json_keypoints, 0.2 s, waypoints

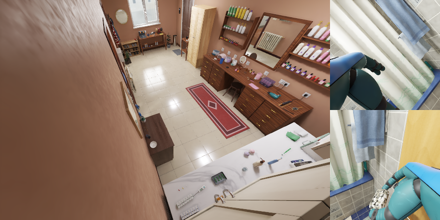R 549 -149 267, 50 35 -79, 57 -82 0, 30, tips 16 15 124, 16 75 125, 6 45 63. L 551 123 285, 51 -19 -84, -79 28 -55, 96, tips 15 12 123, 21 -106 124, 4 -106 125. Base. Camera -306 2108 1570, -20 -60 -77, -92 38 -6
{"right": {"points": [488.4, -190.8, 361.8, 534.6, -128.8, 266.7, 562.9, -169.6, 266.8], "thumb": [16.2, 15.2, 124.1], "index": [15.7, 74.8, 125.3], "middle": [6.5, 44.9, 63.0]}, "left": {"points": [489.5, 145.9, 385.4, 505.3, 139.7, 253.2, 596.7, 106.8, 316.5], "thumb": [15.0, 12.0, 122.9], "index": [21.3, -105.7, 124.2], "middle": [4.1, -106.4, 125.1]}, "base": [0.0, 0.0, 0.000]}

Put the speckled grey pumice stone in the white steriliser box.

{"right": {"points": [488.9, -192.7, 361.5, 539.4, -136.8, 266.5, 558.9, -164.9, 266.5], "thumb": [17.4, 29.1, 122.1], "index": [16.3, 60.9, 122.4], "middle": [6.5, 44.9, 62.9]}, "left": {"points": [489.7, 144.1, 385.5, 505.7, 138.1, 253.3, 597.0, 105.1, 316.7], "thumb": [15.1, 12.7, 122.9], "index": [21.2, -105.8, 123.6], "middle": [4.1, -106.7, 125.1]}, "base": [-29.4, 0.0, 0.001]}
